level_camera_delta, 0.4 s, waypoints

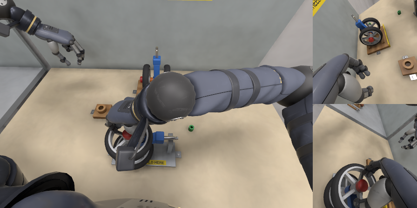R -79 353 167, 0 100 0, -90 0 45, 60, tips 15 9 124, 23 84 125, 6 84 125, -10 41 66, -21 39 59. L -323 328 457, 0 100 0, -95 0 -30, 24, tips 15 -27 124, 24 -66 125, 6 -67 126, -10 -40 66, -21 -39 60. Base. Camera 531, 0 80 60, 100 0 0

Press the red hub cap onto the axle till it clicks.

R503471501500500500501t500500500i500500500m500500499r500500500l501500499 Lt500500500i500501500m500500500r500500500l500500500 B500500500
